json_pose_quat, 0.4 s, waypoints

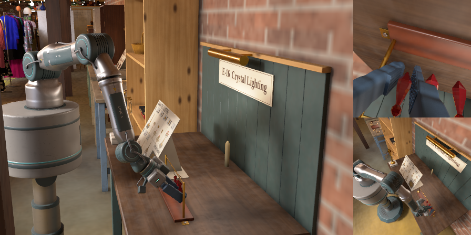R 367 -618 68, 68 -27 -68, 34 94 -3, 15. Base. Camera -264 -1781 681, 45 86 -24, 89 -46 0
{"arm": {"position": [0.367, -0.618, 0.068], "rotation": [0.390, 0.152, 0.904, -0.084], "gripper": 0.015}, "base": [0.000, 0.000, 0.000]}

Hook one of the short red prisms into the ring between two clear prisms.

{"arm": {"position": [0.309, -0.587, 0.097], "rotation": [0.385, 0.197, 0.898, -0.074], "gripper": 0.010}}
